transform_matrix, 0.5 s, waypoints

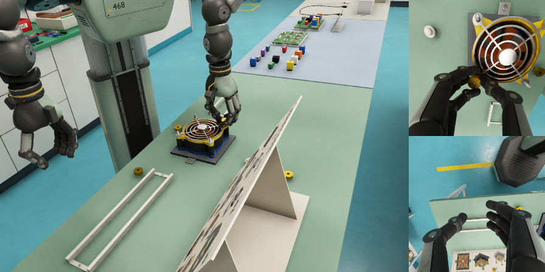R 366 -386 163, 0 0 -100, -41 91 0, 36, tips 0 -28 145, 23 25 146, 0 26 146, -23 26 147. L 404 80 77, 3 0 -100, -92 -39 -2, 17, tips 0 14 144, 23 -6 143, 0 -21 147, -23 2 141. Base. Camera 1059 -462 573, -68 49 -54, 62 78 -8
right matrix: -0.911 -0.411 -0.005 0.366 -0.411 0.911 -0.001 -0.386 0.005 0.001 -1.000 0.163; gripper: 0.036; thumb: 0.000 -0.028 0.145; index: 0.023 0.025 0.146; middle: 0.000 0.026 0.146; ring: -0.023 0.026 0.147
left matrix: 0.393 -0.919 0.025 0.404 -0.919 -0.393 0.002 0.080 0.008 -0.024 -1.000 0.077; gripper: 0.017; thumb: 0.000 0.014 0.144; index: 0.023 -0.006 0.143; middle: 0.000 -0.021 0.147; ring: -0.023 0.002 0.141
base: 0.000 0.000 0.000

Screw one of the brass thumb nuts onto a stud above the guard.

right matrix: -0.912 -0.411 -0.005 0.366 -0.411 0.912 -0.001 -0.386 0.005 0.001 -1.000 0.162; gripper: 0.035; ring: -0.023 0.026 0.146
left matrix: 0.272 -0.962 0.032 0.408 -0.962 -0.272 -0.004 0.080 0.012 -0.029 -0.999 0.077; gripper: 0.003; thumb: 0.000 0.000 0.138; middle: 0.000 0.003 0.137; ring: -0.023 -0.012 0.147
